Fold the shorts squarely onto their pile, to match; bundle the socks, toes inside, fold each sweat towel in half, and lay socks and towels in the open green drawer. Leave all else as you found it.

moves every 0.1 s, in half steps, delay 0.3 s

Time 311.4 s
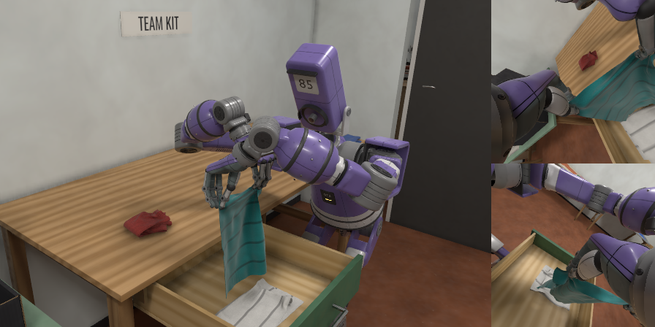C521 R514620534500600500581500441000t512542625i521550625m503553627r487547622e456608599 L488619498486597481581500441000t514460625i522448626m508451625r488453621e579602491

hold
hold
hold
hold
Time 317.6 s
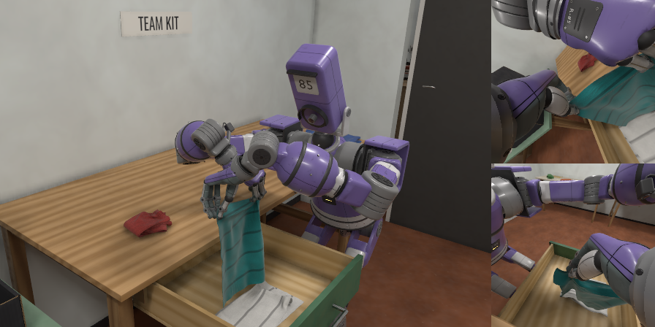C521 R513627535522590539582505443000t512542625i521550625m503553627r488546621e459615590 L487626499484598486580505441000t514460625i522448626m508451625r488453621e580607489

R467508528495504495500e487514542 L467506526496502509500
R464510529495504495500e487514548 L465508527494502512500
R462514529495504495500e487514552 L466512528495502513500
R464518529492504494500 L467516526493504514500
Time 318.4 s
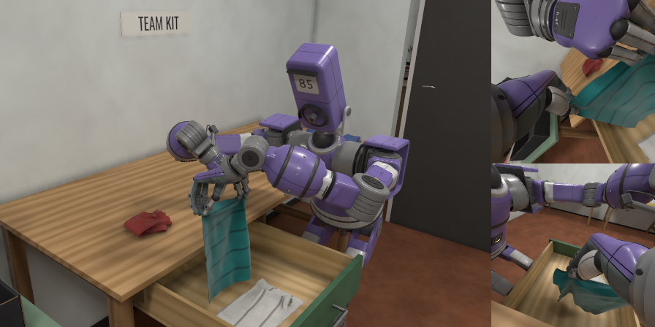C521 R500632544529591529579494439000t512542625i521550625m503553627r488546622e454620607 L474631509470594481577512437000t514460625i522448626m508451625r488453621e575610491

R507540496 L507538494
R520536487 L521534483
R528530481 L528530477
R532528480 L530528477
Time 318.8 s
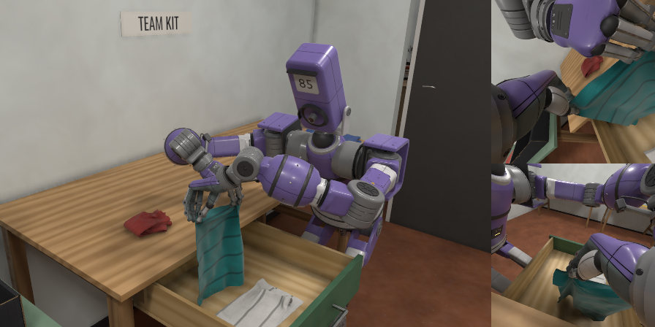C521 R499640545530591529579494439000t512542625i521550625m503553627r488546622e454623611 L474639510469593481577513438000t514460625i522448626m508451625r488453621e575615491

R534528480 L530526477
R534528478e504508481 L531526474e536512488
R532526478 L531526474
R527520482 L526520480
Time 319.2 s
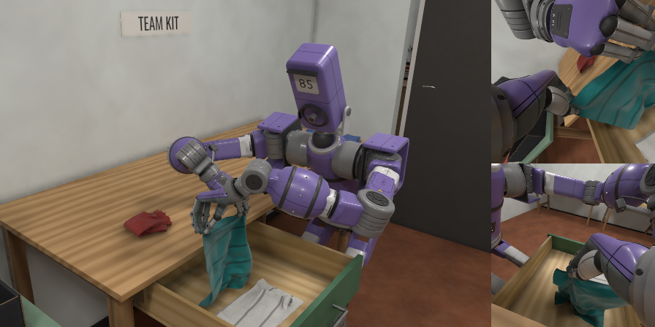C521 R504645541529591529579494439000t512542625i521550625m503553627r488546622e455626607 L479644506469593482577513438000t514460625i522448626m508451625r488453621e582620488

R522516487 L519514485
R513508493 L508506490
L503502495
hold
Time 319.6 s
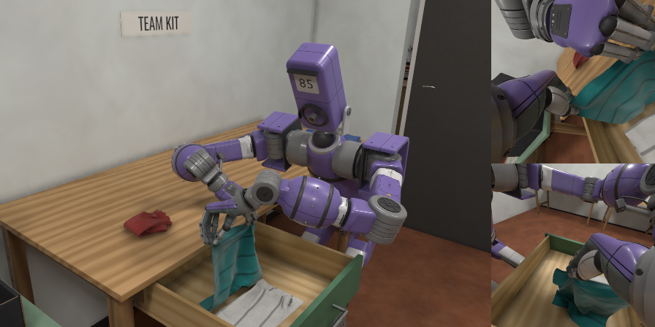C521 R510650537529591529579494439000t512542625i521550625m503553627r488546622e456628603 L484648502469593482577513438000t514460625i522448626m508451625r488453621e588622487

hold
hold
hold
hold
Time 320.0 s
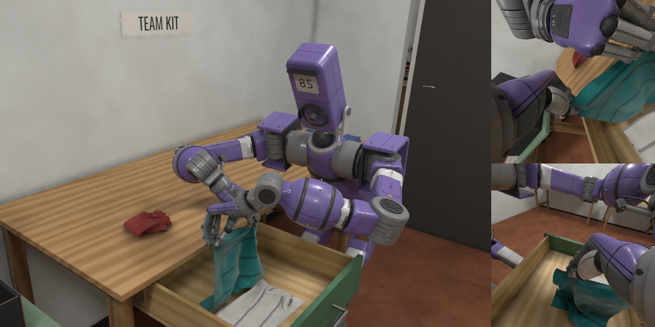C521 R510650536529591529579494439000t512542625i521550625m503553627r488546622e456628603 L485648501469593482577513438000t514460625i522448626m508451625r488453621e588623486

hold
hold
hold
hold
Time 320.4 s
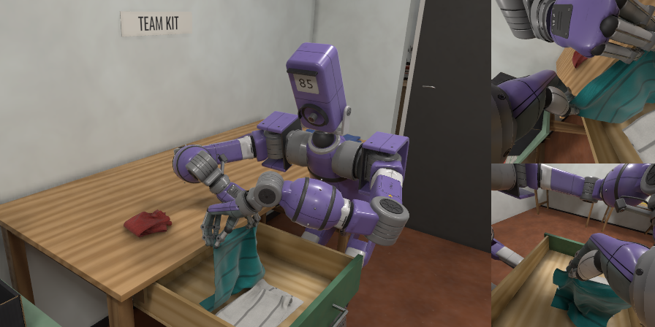C521 R510650536530591529579494439000t512542625i521550625m503553627r488546622e456628603 L485648501469593482577513438000t514460625i522448626m508451625r488453621e588622486

hold
R508504498 L506500492498500500500
R515506492 L515502486
R523510484498500500500 L526504480
R528512479 L533506474498500499500
R532516478499500502500 L536510471
R532518478 L538510471498498499500
R532518478 L536512471
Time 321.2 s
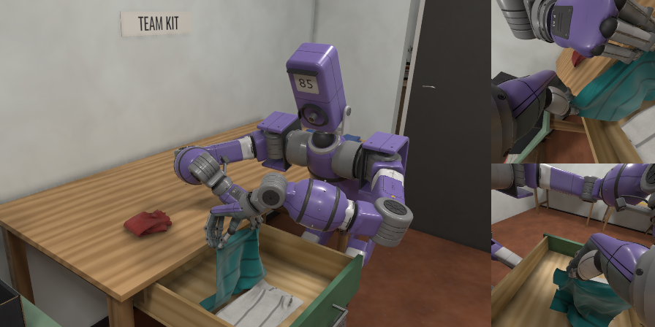C521 R513651534529591528579493439000t512542625i521550625m503553627r488546622e457629599 L489649498469593481577513438000t514460625i522448626m508451625r488453621e593623485

R534518478498500500500 L537512473
R534520478e509504475 L535514473498500499500e536500496
R534522478496502501500 L534514472
R533522476 L534516472500498498500
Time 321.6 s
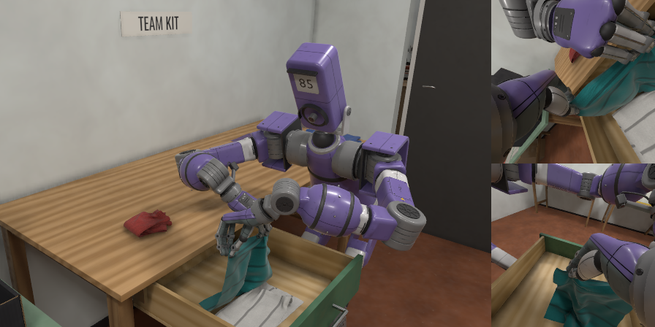C521 R520655529528592528579494439000t512542625i521550625m503553627r488547622e459631593 L497652493470593479578511438000t514460625i522448626m508451625r488453621e601625484

R534524478499500502500 L535518473500498498500
R534526478499500502500 L534520472499500496500
R532526478 L533522474499500496500
R532526478498500500500 L531524474
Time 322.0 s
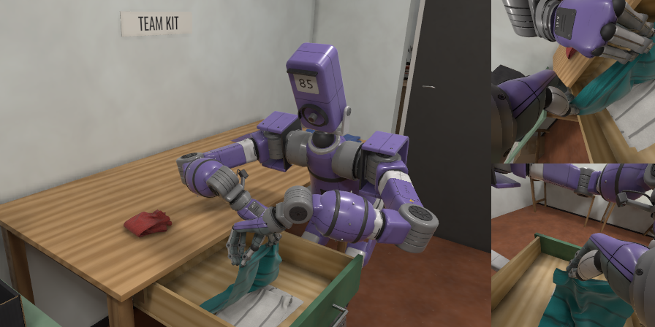C521 R527659524528593526579493439000t512542625i521550625m503553627r487547622e461633588 L504655487472593479578510439000t514460625i522448626m508451625r488453621e608626484

R532528480 L531526474501500498500
R532530480498500500500 L530528477501500498500
R530530481498500500500 L528528477
R525524484 L522522481500498498500
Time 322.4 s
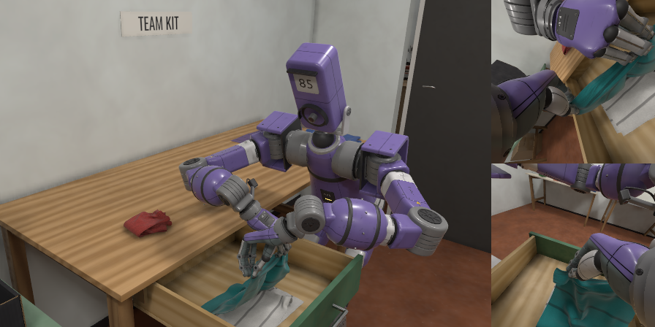C521 R534665519527593525579494439000t512542625i521550625m503553627r487547622e465636582 L512661482474594479579508439000t514460625i522448626m508451625r488453621e613629484

R520518487498500500500 L517516486
R511510495 L508508492500500498500
Re500494498
hold
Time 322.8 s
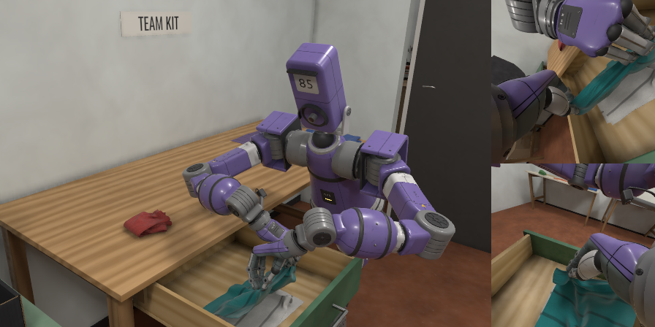C521 R538670515526593524579493439000t512542625i521550625m503553627r487547622e468638578 L516665478475595479579507440000t514460625i522448626m508451625r488453621e617631485

hold
hold
hold
R503500497 L503498495
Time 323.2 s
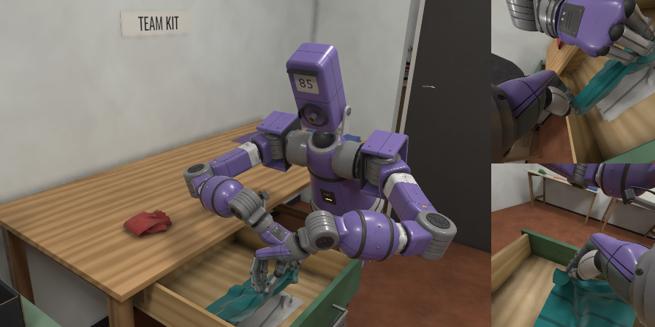C521 R539671515526594524579493439000t512542625i521550625m503553627r487547622e468637578 L517666478476595479579507439000t514460625i522448626m508451625r488453621e617631485

R509502494 L508500492498500499500
R516502488 L516500488
R519502485 L521500485497498497500e514488499
R521502485 L523500482497498497500
R521502485499502502500 L523500482497498497500
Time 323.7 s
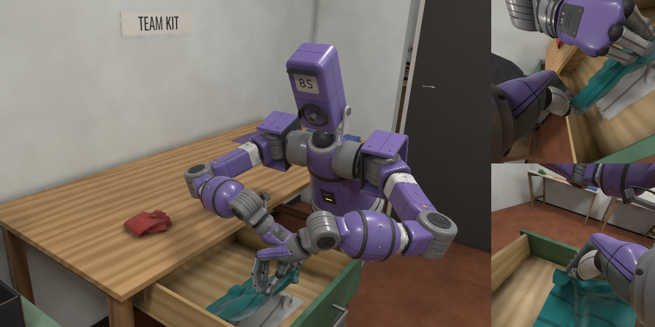C521 R541671513526594524579493439000t512542625i521550625m503553627r487547622e469638576 L519666477477595478579505439000t514460625i522448626m508451625r488453621e618630485

R521502485 L523500482497500497500
R519502483 L523500482497500497500
R515502486 L517500486497498497500
R512502491 L512500489
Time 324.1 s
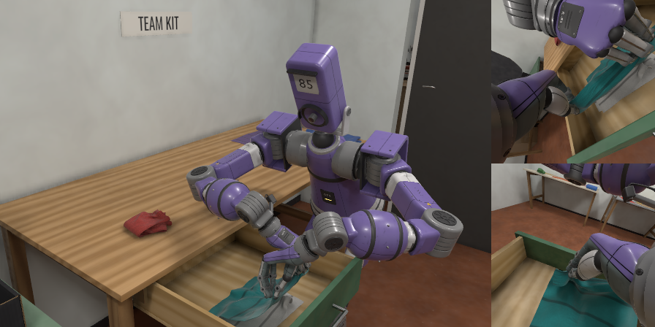C521 R545671510525594523579494439000t512542625i521550625m503553627r487547622e472638572 L524666473480595476580502440000t514460625i522448626m508451625r488453621e622629485

R507500496 L507500494
hold
L500500500
hold
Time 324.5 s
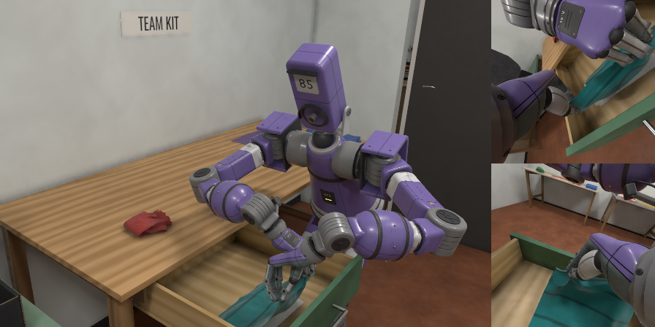C521 R548672508525594523579494439000t512542625i521550625m503553627r487547622e474638570 L527667471481595475581500441000t514460625i522448626m508451625r488453621e624628485

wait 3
R493496506 L491494506
R484490512501500498500 L480488513
R473482518 L470480521
R467478524 L463476527500500498500
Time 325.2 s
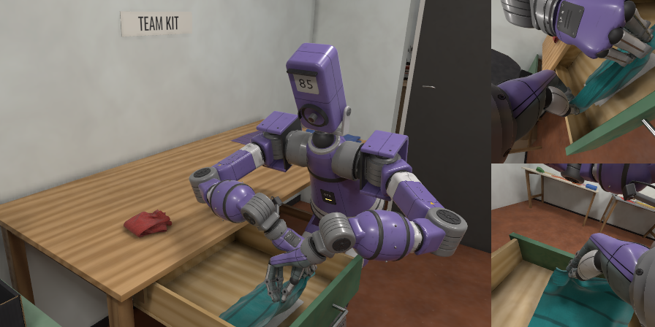C521 R547671508525594523579494439000t512542625i521550625m503553627r487547622e473638570 L526666472481595475581500441000t514460625i522448626m508451625r488453621e623628485

R465476527502500500500 L460474530
R463474527503500497500e476486530 L458474530
R463474527e476484530 L458474530
R463474527e477486532 L458474530
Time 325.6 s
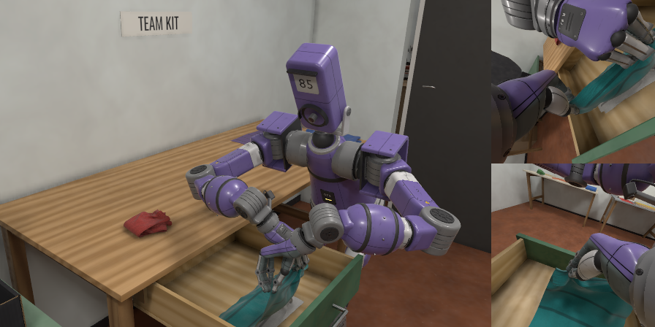C521 R541667513526594523579493439000t512542625i521550625m503553627r487547622e469636576 L519662476482595475581500441000t514460625i522448626m508451625r488453621e617627484

R461476527502500500500e481488531 L458474530e460480497
R461476527e482488531 L458474530
R461476527503500497500e481486533 L458474532
R463476527e483492533 L458474532
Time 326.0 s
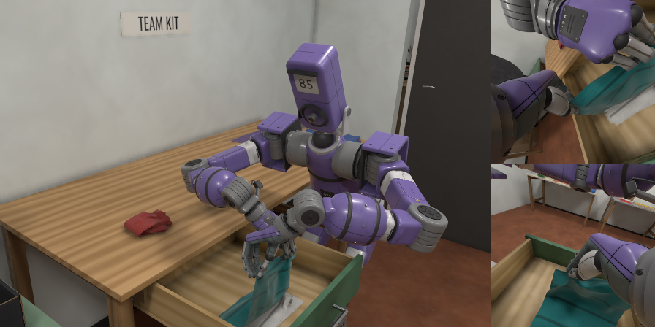C521 R532661519527593525579493439000t512542625i521550625m503553627r487547622e464634582 L509655484482595475581499441000t514460625i522448626m508451625r488453621e608624483

R461476527e484490530 L458474530
R462476529 L458474530498500500500
R462476529 L458476532
R462476529 L458474530499500502500
